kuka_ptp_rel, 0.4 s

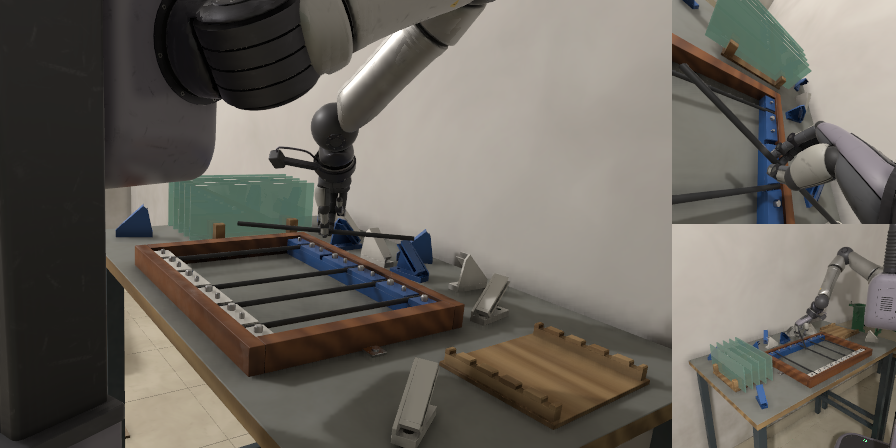R joints 122 28 38 128 -141 -37 99, 428 -11 893, 0 0 -100, 88 48 0, 4, tips 12 30 104, 20 46 106, 5 47 105, -8 36 48. Torso joints 782. Base. Camera -356 -530 1113, 82 52 -22, 55 -83 7

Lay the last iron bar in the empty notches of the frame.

PTP_REL {A1 -1.30, A2 -7.16, A3 1.73, A4 -1.54, A5 -3.10, A6 12.37, A7 -10.63}
GRIP(0.0)
